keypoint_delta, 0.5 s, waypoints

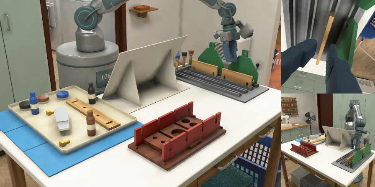R 467 519 1568, 18 96 -20, 73 0 68, 23. Base. Camera 1513, 0 41 91, 100 1 0

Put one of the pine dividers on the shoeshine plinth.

R495571497501499498501499498 B500500500
